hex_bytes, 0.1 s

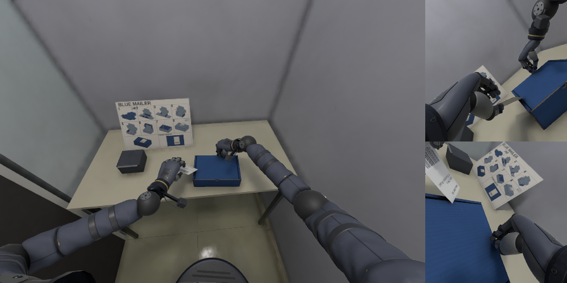R 44 658 518, -10 99 10, -73 -14 67, 0, tips 15 45 123, 21 52 126, 4 49 125, -12 51 122, -28 53 109. L -139 585 380, 15 81 57, -20 58 -79, 21, tips 15 -29 124, 21 -65 125, 4 -65 126, -13 -65 122, -28 -67 109. Base. Camera 747, 0 73 69, 100 0 0

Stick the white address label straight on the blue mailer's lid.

800800800800800800FFA8008008008008008008008008008008008008008008007F78047FC800800800C7080380880D800800800800800800800800800800800800800800800
